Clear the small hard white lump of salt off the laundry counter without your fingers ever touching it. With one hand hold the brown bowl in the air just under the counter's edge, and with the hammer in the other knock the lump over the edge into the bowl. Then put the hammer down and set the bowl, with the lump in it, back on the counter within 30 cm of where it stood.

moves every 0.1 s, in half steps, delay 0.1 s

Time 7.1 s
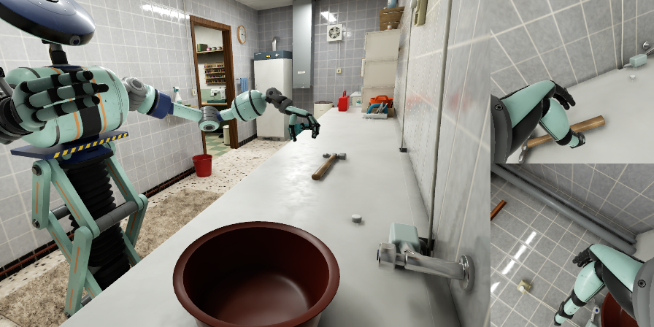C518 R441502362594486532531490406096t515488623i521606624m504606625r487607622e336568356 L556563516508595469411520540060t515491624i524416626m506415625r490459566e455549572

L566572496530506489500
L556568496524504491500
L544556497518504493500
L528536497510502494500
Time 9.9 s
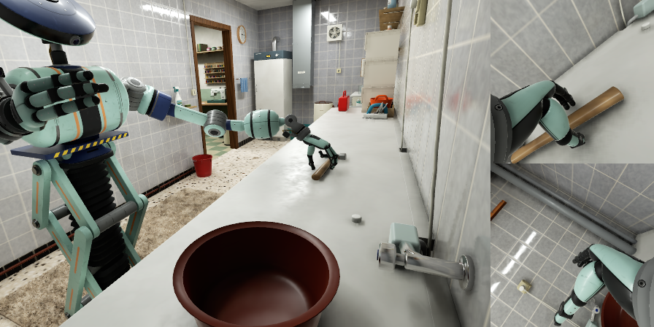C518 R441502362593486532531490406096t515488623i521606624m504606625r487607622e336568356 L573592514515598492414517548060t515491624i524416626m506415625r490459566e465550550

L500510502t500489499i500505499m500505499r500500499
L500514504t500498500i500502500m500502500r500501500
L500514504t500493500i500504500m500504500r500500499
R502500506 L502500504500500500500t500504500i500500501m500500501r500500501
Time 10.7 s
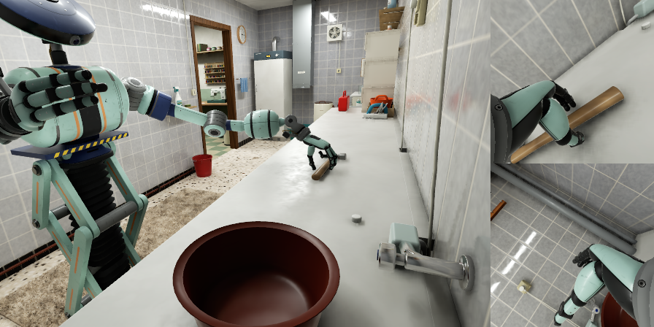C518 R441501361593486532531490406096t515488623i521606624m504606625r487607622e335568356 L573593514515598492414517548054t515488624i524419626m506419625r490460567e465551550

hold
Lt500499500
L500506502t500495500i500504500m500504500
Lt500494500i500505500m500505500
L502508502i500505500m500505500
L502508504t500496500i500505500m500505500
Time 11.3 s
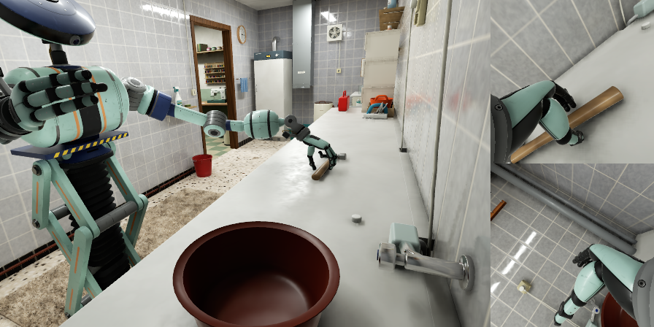C518 R441501361593486532531490406096t515488623i521606624m504606625r487607622e335568356 L572593514516598492414518548047t515485624i524422626m506422625r490460566e465551551

L500508502t500496500i500506500m500505500
Li500506500m500505500
L500508504t500497500i500506500m500505500
L502510504t500496500i500506500m500505500
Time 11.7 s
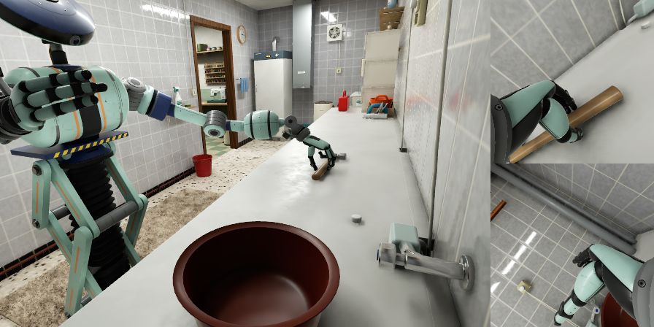C518 R441501361593486532531490406096t515488623i521606624m504606625r487607622e335568356 L572593514516598492414518548036t515480624i524429626m506428625r490460566e465551550

Li500501500m500505500
Lt500496500m500505500
Lt500496500m500501500
Lt500496500
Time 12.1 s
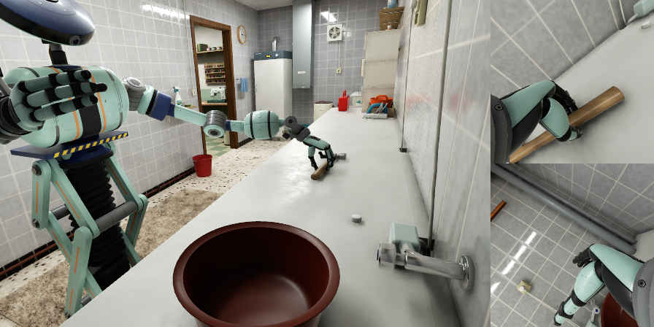C518 R441501361593486532531490406096t515488623i521606624m504606625r487607622e335568356 L573593514516598492414518548029t515476624i524432626m506433626r490460566e465551550

Lt500499500i500502499m500502499
Lt501488497i499508498m500508497r500500499
Lt502477493i498513497m500513495r500500497
Lt503470489i498515495m499516493
Li498514496r500500497
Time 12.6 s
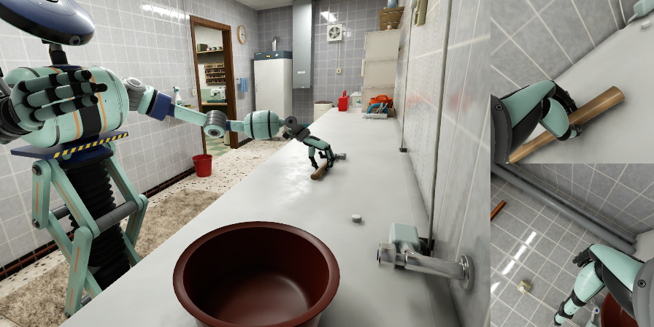C518 R441501361593486532531490406096t515488623i521606624m504606625r487607622e335568356 L573593514515598492414518548024t515474624i523435625m506435625r490460564e465551550

L492506496t503471489m499516493r500500497
L481502483
L467502467i499515495r500500497
L455502455
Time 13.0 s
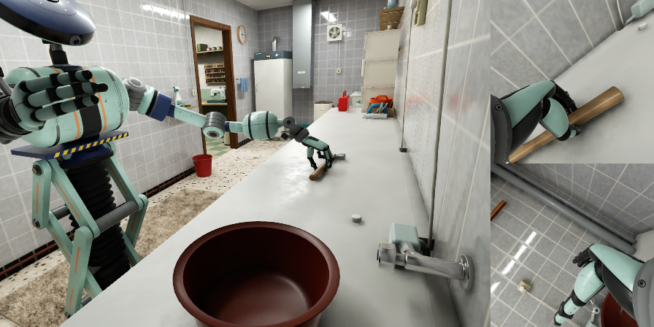C518 R441501362593486532531490406096t515488623i521606624m504606625r487607622e335568356 L570593511515598492414517548023t514473624i523435625m506434625r490460560e464552552

L448502448498500500500r500499497
L446502446
L448502448
L450502450r500499499
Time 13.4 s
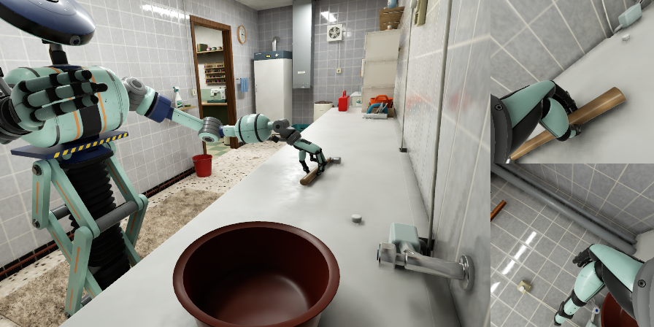C518 R441501362593486532531490406096t515488623i521606624m504606625r487607622e335568356 L560593500516598492414518548023t514473624i524435625m506434625r490459557e458559557

L455504457
L465504467
L477504479t505471489r500499499
hold
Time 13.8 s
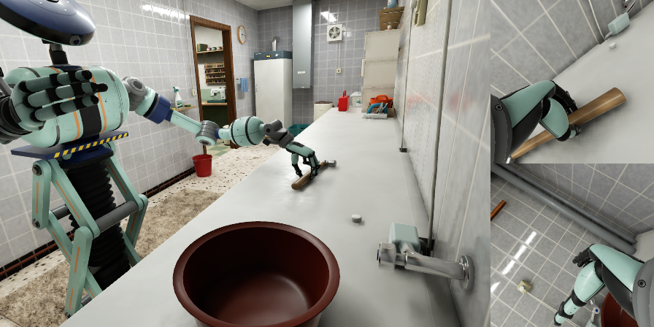C518 R441501361593486532531490406096t515488623i521606624m504606625r487607622e335568356 L552593491516598492414518548023t514473624i524435625m506434625r490458556e455562558

hold
hold
R506508508494498504500t500502501i500498501m500498500r500498500 L500502504t504479494i498510497m500512496
R510514506488498508500t500505501i500495501m500494500r500495500 Lt501494499i499503499m500504499
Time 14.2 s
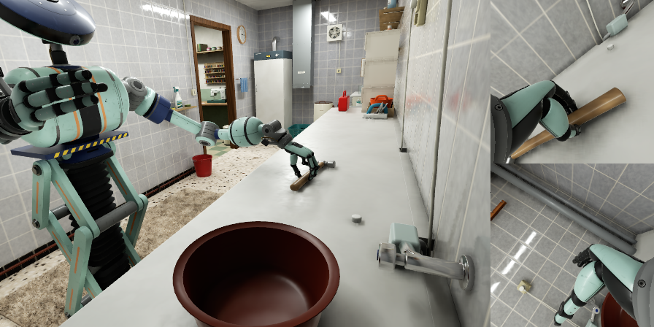C518 R441502362593486533531489406096t515488623i521606624m504606625r487607622e335568356 L551593491515598492414518548024t514473624i524435625m506434625r490457556e454563558

R514522502482496511500t500508501i500492501m500491500r500492500 Lt499500500i500499500m499500500
R518528503476494513500t500510501i500491500m500490500r500490500 L498502504t500501500m499499500
R518534501471492515500t500510500i500490500m500490500r500489500 Li500499500
R520536501469492517500t500511500i500490500m500490500r500489500 L500502506i500499500m500499500
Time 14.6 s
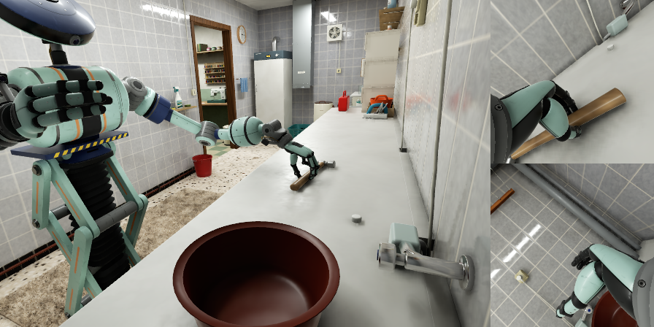C518 R443507361593498537536478409082t515498625i521595625m504596625r488596622e330563353 L551593491516598492414518548028t514476624i524434625m506433626r490457556e455563558

R520538501467492519500t500511500i500490500m500489500r500489500 L500502506t500502499i500497500m500497499
R522538501467492519500t500504500i500498500m500499500r500494500e453422470 L500500504t501506499i500493500m501493499r500501503
R522536501467492519500t501520498i500489499m500494499r500495500e461418471 L498494504t501510500i500490500m501491500r500502506
R522536503469492519500t500501500i500498500m500498500r500499500e469420473 L498488504t501510500i500489500m500489500r500502508
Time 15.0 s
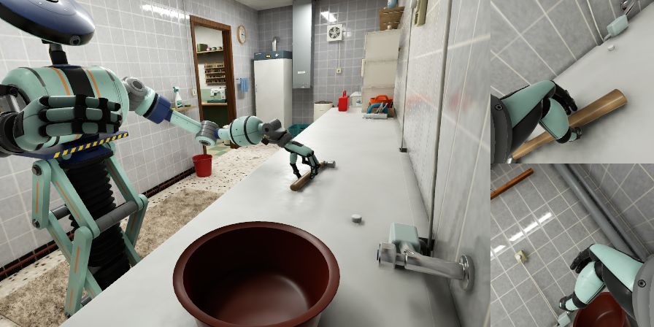C518 R447515359589519541545463418063t515509625i521586625m504587625r488585622e323552348 L551592491516598492414518548037t514480623i524428625m506428625r490458557e455563558

R522538503469492519500t500501500i500497500m500495500r500498500e477424477 L500480504t500507501r500501506
R522538503467492519500t499494500e485426479 L500472504i500496500m500496500r500501504
R522538501467492519500e491432482 L500464506
R522540501467492519500e497440484 L502462510
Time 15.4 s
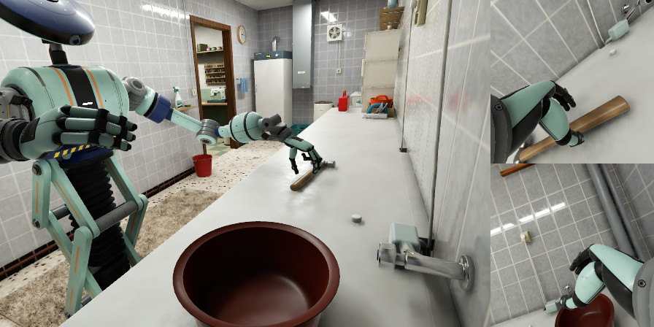C518 R450523359583539539555453431054t515513624i521582625m504582625r488583622e321540343 L551586491516598492414518548054t514488624i524419625m506419625r490460565e456561558

R520540503469492517500e500452488 L509466522t501499500r500500501
R520538503469492517500 L519476537502502500500
R520540507467492519500 L526488549
R522542509467492521500 L528500555502502500500
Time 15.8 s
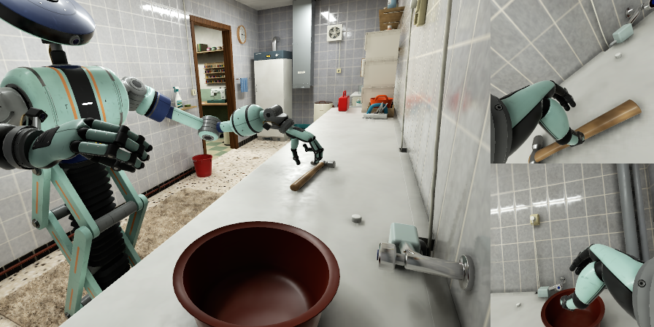C518 R454532357575557533564446446055t515512624i521581625m504582625r488582622e324533340 L554579495516598492414518549054t515488624i524419625m506419625r490460566e457557560

R522544509467490521500 L528506557504502500500
R520542509467490519500 L528506555
R518542509467490519500 L528506555502502500500
R518544509467492519500 L528506553502502500500
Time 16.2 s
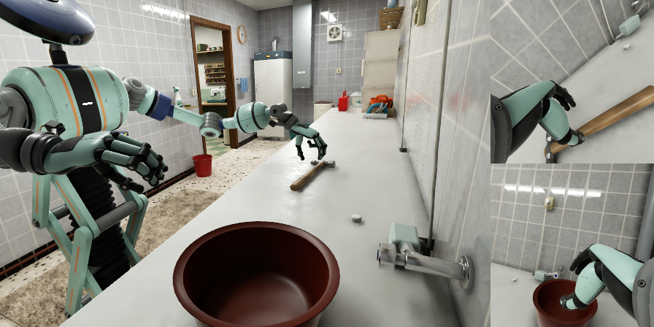C518 R458540356565573522574444463055t515512624i521581625m504582625r488582622e330532339 L560579506516599494415517550054t515488624i524419625m506419625r490460566e459554562

R520548509467492519500 L528504553504502500500
R522554509469492519500 L524506549
R522564507469492519500 L523504541502500500500
R520572507471492517500 L519506537502500498500
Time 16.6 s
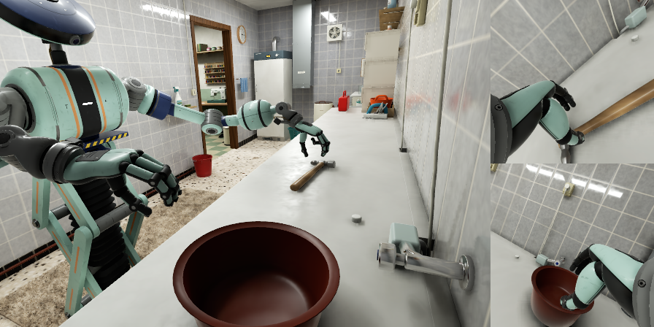C518 R462550355554584507583448480055t515512624i521581625m504582625r488582622e337534339 L565579516516599496416516551054t515488624i524419625m506419625r490460566e461551561

R516568507478494513500 L515504529
R512554506484494509500 L511506526502502500500
R506530508490496506500
R502514510 L502504508
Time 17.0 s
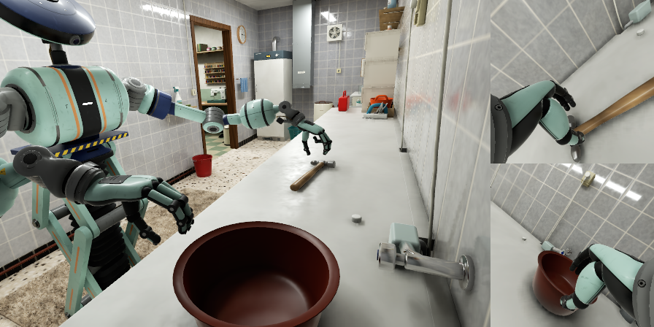C518 R464563354547588496587452491055t515512624i521581625m504582625r488582622e342538340 L569579522517599497416516552054t515488624i524419625m506419625r490460566e462549561

hold
R498504510500500502500
hold
R500502508
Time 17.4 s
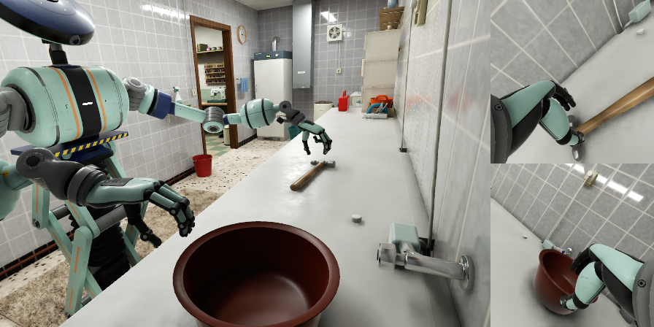C518 R464563354547588495588453491055t515512624i521581625m504582625r488582622e343538340 L569579522517599497416516552054t515488624i524419625m506419625r490460566e462548560

hold
R502506508 L500508502
R510518504 L502516502
R522532499 L504526504
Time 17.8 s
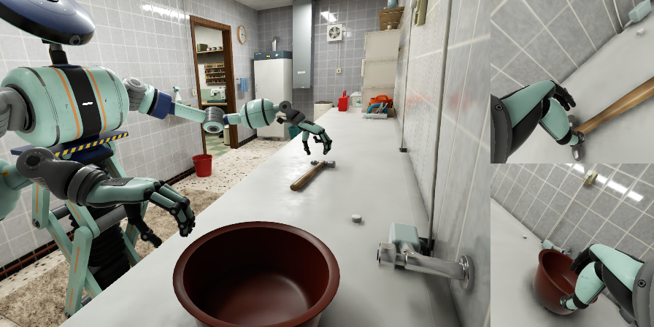C518 R465563353547588495588453491055t515512624i521581625m504582625r488582622e343538340 L569579522517599498416516552054t515488624i524419625m506419625r490460566e462548560

R528544497 L506536504
R530554499 L504540502500502500500
R526558505 L502542502
R520558509 L502540504
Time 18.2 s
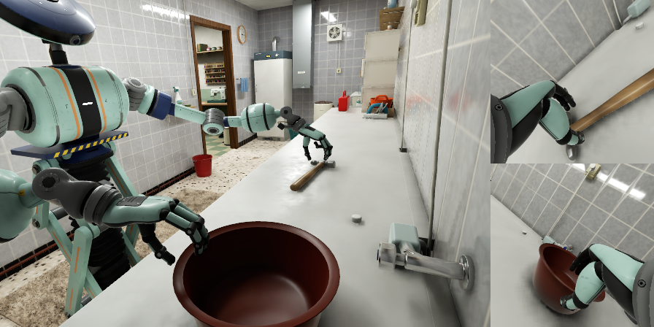C518 R471572351547588495588453491055t515512624i521581625m504582625r488582622e347543341 L569585522517599498416516553054t515488624i524419625m506419625r490460566e462550559

R514552510 L500534504
R510542510 L500526504
R506526510 L500518504
L500510504
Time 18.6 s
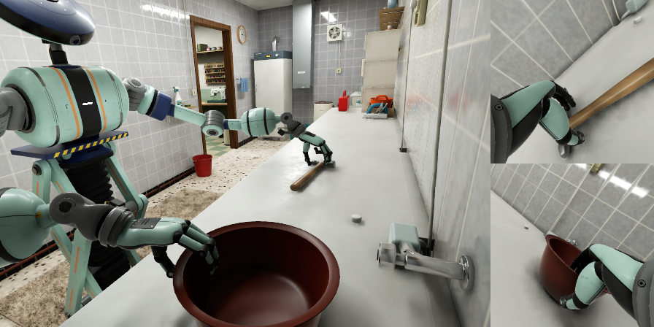C518 R474581351547588495588453491055t515512624i521581625m504582625r488582622e350549344 L570591522517598498416516553054t515488624i524419625m506419625r490460566e462552557

hold
hold
hold
hold
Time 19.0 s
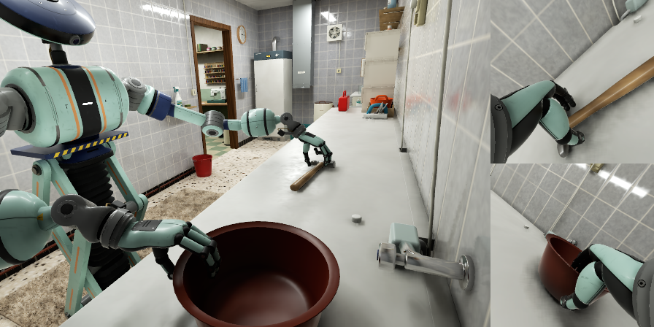C518 R474582351547588495588453491055t515512624i521581625m504582625r488582622e350549344 L569591522517598498416516553054t515488624i524419625m506419625r490460566e462552557

R498506512
R496506514
hold
hold
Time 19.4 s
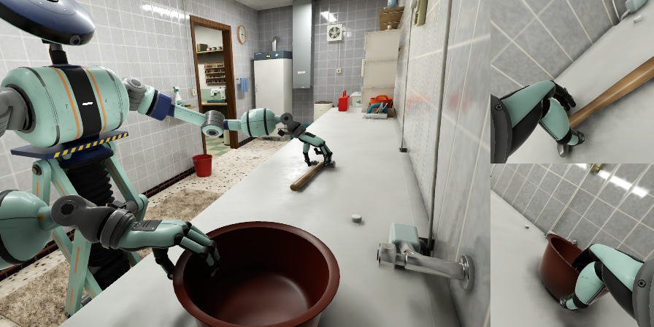C518 R474582352547588495588453491055t515512624i521581625m504582625r488582622e350550345 L570591522517598498416516553054t515488624i524419625m506419625r490460566e462552557

hold
Rt500503500i500498500m500498500r500498500 Lt500498500i500502500m500502500
Rt500505500i500495500m500495500r500495500 L500508502t500495500
Rt500505500i500495500r500495500 L500512502t501482497i499509499m500508498r500500498
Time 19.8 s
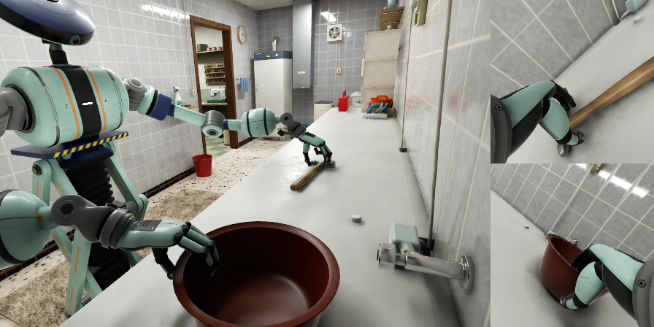C518 R474582352547588495588453491052t515513624i521580625m504581625r488581622e350550345 L570591522517598498416516553052t515487624i524420625m506420625r490460566e462552557

Rt500504500i500495500m500495500r500495500 L500514502t500498500i500501500m500501500r500499500
Rt500504500i500495500m500495500r500495500 L502514504t500504500r500500501
Ri500495500m500495500r500495500 L502514504m500498501r500500501
Rt500503500i500495500m500495500r500495500 L502514502
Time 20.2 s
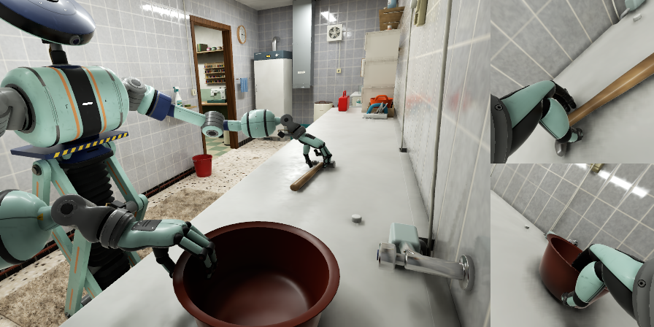C518 R474582352547588495588453491040t515519624i521574625m504574625r488575622e350550345 L570593522517598498416516553045t515482624i524422625m506422625r490460566e462552557

Rt500503500i500495500m500495500r500495500 L500514502
R498502508500500500500t500504500i500495500m500495500r500495500 L502502504500500500500t500502501
Rt500504500i500495500m500495500r500495500 Lt500502501
Rt500504500i500495500m500495500r500495500 L502502504
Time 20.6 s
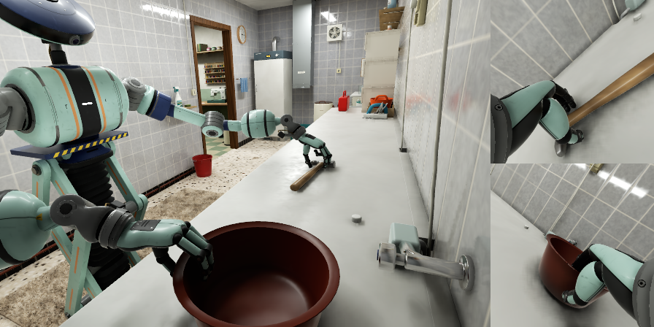C518 R473582351547588495587452490030t515522624i521567625m504568625r488568622e350550345 L570593522517598498416516552048t515485624i524422625m506422625r490460566e462552556

Rt500504500i500495500m500495500r500495500
Rt500504500i500495500m500495500r500495500 Lt500499500
Rt500504500i500495500m500495500r500495500
Rt500504500i500495500m500495500r500495500
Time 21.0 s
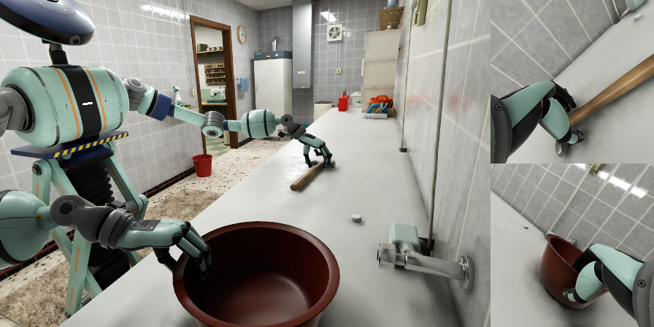C518 R473582351548588495587452490019t515527624i521561625m504561625r488562622e349550345 L570593522518598498416516552048t515485625i524422625m506422625r490460566e462552557

Rt500504500i500495500m500495500r500495500 L500506504500502502500t500496500i500504500m500504500
Rt500504500i500494500m500495500r500495500 Lt500494500i500505500m500505500
Rt500504500i500494500m500495500r500495500 L500508502m500505500
Rt500505500i500495500m500495500r500494500 Lt500495499i500504500m500505500
